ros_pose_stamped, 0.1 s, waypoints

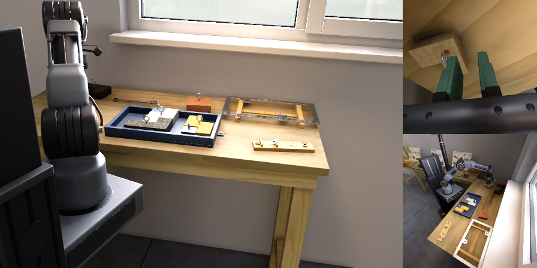R 478 389 99, 0 -1 -100, -18 -98 1, 24. Base. Camera -496 -576 497, 83 39 -41, 44 -90 4
pose: {position: {x: 0.4776, y: 0.3892, z: 0.0993}, orientation: {x: 0.996, y: -0.089, z: 0.001, w: 0.004}}
gripper: {position: 0.0239}
base: {forward: 0.0000, left: 0.0000, turn_left: 0.000}

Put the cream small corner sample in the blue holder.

pose: {position: {x: 0.4768, y: 0.4257, z: 0.0922}, orientation: {x: 0.999, y: -0.045, z: 0.001, w: -0.001}}
